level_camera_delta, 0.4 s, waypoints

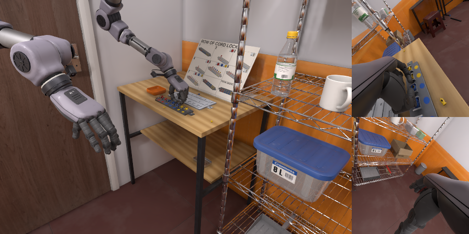R -205 303 478, 0 100 0, 94 0 -35, 96, tips 15 -12 123, 26 105 124, 5 106 125, -16 106 122, -40 102 103. L 6 450 1025, 0 100 0, -75 0 66, 4, tips 15 -33 108, 22 -60 110, 5 -43 73, -11 -40 65, -27 -38 58. Base. Camera 1273, 0 45 89, 100 1 0

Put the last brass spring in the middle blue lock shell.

R500500500t500500500i500500500r500500500 L500484500500500500501t500500500i500500500m500500501r500500501l500500500 B500500500
